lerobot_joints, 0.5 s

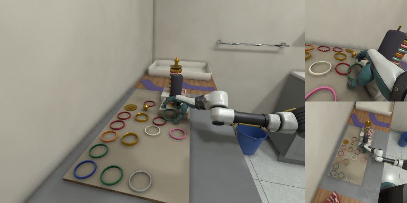R joints 9 28 85 -11 -31 65, 574 -461 55, 59 2 -81, 65 -61 45, 76, tips 15 1 124, 24 92 126, 7 92 125, -9 41 66, -22 39 60. Torso joints 338. Base. Camera 577 180 438, 11 -88 -45, -99 -14 2
{"j1.pos": 8.9, "j2.pos": 27.8, "j3.pos": 84.9, "j4.pos": -10.6, "j5.pos": -30.6, "j6.pos": 65.4, "grip.pos": 79, "thumb_x.pos": 15.3, "thumb_y.pos": 1.1, "thumb_z.pos": 124.2, "index_x.pos": 23.8, "index_y.pos": 92.5, "index_z.pos": 125.6, "middle_x.pos": 6.6, "middle_y.pos": 92.3, "middle_z.pos": 125.4, "ring_x.pos": -9.5, "ring_y.pos": 40.6, "ring_z.pos": 66.3, "little_x.pos": -21.6, "little_y.pos": 38.9, "little_z.pos": 59.9, "t1.pos": 337.5, "forward.pos": 0.0, "left.pos": 0.0, "turn_left.pos": 0.0}

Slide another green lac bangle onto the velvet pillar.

{"j1.pos": 8.9, "j2.pos": 27.8, "j3.pos": 82.9, "j4.pos": -11.2, "j5.pos": -28.7, "j6.pos": 66.2, "grip.pos": 77, "thumb_x.pos": 15.0, "thumb_y.pos": 4.1, "thumb_z.pos": 124.2, "index_x.pos": 23.8, "index_y.pos": 88.1, "index_z.pos": 125.6, "middle_x.pos": 6.5, "middle_y.pos": 89.9, "middle_z.pos": 125.4, "ring_x.pos": -9.5, "ring_y.pos": 40.6, "ring_z.pos": 66.3, "little_x.pos": -20.7, "little_y.pos": 38.4, "little_z.pos": 59.5, "t1.pos": 337.5, "forward.pos": 0.1, "left.pos": 0.1, "turn_left.pos": 0.0}
